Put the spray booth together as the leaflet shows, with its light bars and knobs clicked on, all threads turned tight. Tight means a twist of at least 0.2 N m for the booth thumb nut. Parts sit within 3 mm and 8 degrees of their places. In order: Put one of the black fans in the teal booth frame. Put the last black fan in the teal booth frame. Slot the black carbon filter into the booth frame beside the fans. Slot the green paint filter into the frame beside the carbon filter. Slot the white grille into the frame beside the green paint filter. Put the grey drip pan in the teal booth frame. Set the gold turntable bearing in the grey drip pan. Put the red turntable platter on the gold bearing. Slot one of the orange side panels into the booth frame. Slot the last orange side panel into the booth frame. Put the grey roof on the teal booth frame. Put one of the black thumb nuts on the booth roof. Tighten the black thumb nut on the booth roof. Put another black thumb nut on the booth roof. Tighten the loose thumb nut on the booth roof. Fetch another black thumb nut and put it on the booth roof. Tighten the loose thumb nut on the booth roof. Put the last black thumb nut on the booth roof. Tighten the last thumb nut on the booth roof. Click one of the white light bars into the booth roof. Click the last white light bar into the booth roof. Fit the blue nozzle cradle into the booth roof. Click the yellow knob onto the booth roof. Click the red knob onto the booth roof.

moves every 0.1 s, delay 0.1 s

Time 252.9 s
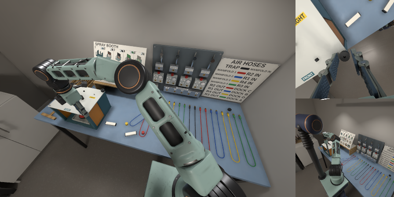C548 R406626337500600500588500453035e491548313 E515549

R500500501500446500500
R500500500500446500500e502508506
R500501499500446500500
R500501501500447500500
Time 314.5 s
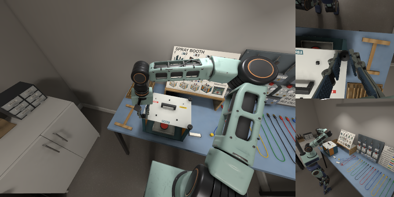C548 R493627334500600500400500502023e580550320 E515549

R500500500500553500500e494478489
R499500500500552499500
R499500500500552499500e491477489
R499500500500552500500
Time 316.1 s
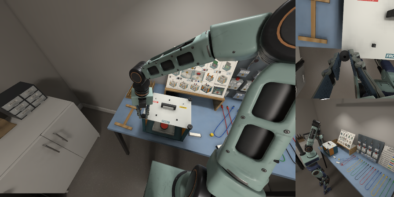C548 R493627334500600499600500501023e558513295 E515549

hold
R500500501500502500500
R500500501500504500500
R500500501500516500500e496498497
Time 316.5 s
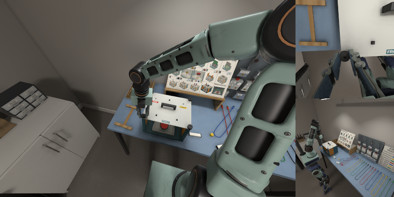C548 R493627334500600500600500496024e556511293 E515549

R500500501500529500500
R500500500500535500500
R500501499500533499500
R499501499500521499500
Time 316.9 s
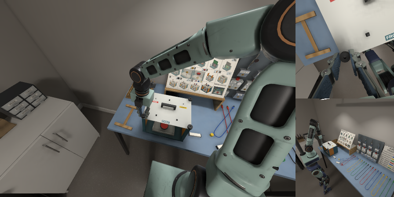C548 R493627334500600500590500457025e553509290 E515549

hold
hold
R500500500500514500500e498499498
R500500500500529500500
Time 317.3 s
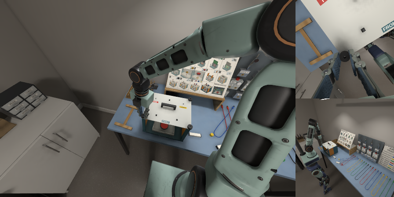C548 R493627334500600500582500443024e550508289 E515549

R500501501500534500500
R500501500500534500500
R500500500500522500500
R500500501500509499500
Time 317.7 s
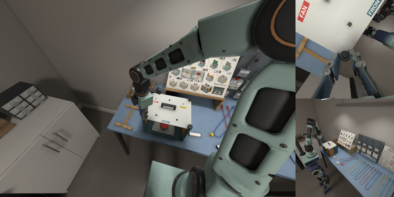C548 R493627334500600500549500413025e547506286 E515549

hold
R500500501500501500500
hold
R500500501500501500511
hold
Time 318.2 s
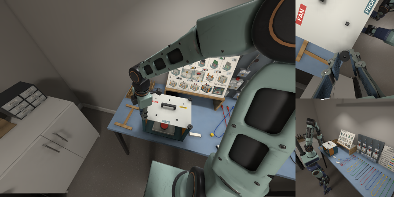C548 R493627334500600500546500411025e546506286 E515549

hold
R500501500500500500500
hold
hold
hold
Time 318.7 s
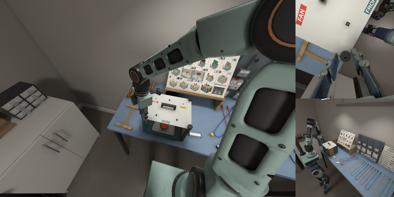C548 R493627334500600500546500411036e546506286 E515549

Re507502504
Re516506510
R501500500e522510515
Re524513518
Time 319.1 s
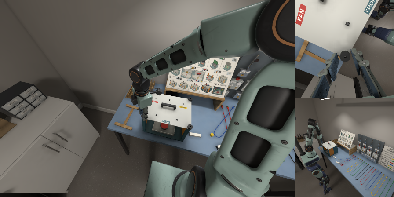C548 R493627334500600500545500411036e549507288 E515549

Re525515519
Re525518520
Re526521522
Re526524523
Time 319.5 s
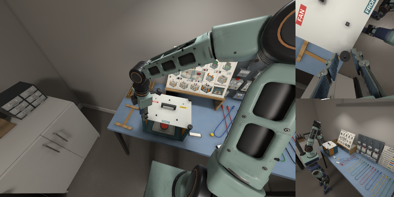C548 R493627334500600500545500411036e560514296 E515549

Re525528523
Re523530523
Re516523517
hold
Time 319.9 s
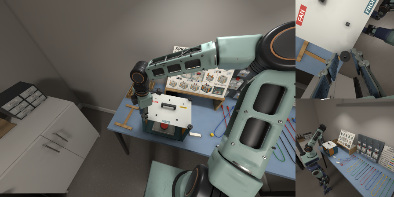C548 R493627334500600500545500411036e570526306 E515549

hold
hold
hold
R500476500e503494492
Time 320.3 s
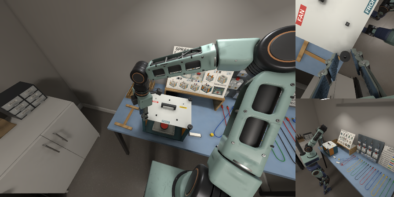C548 R493627334500600500545500411036e572528308 E515549

R502452500500498500500e507489484
R511447498500491500500e515491481
R522456498500482500500e524500483
R535476497500472500500e535513488
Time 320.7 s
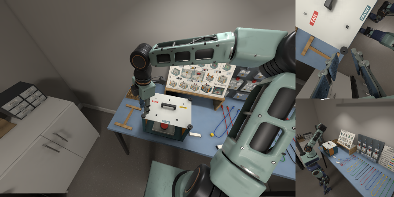C548 R496609334500600500554501416036e576525302 E515549

R544495496499464499500e543525492
R548506496499461499500e545533493
R548510495499460499500e545537491
R548512495500460499500e542539488
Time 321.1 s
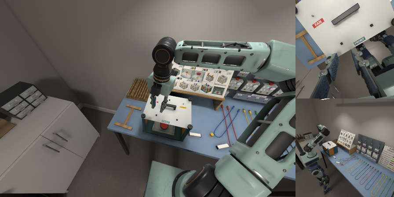C548 R515607332499600500589501455036e594534297 E515549

R548512495500460499500e539540484
R549512495500460499500e536542481
R548512496499461499500e532537477
R548512496499461499500e526523468
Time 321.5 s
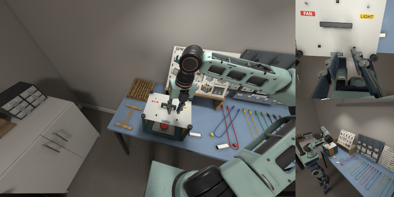C548 R536612330499600501599501513036e612553290 E515549

R548512495500460499500e522511459
R548511494500460499500e517504456
R548511495500460499500e515508458
R548512496500461499500e512510461
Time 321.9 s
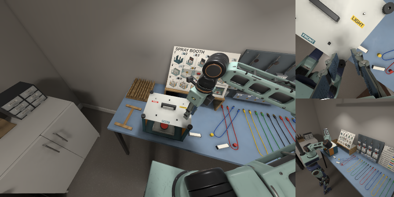C548 R557617328499600500574501567036e622560273 E515549

R547515496500462499500e509509463
R542525496500465499500e508513468
R535536497501470499500
R522546498501481499500
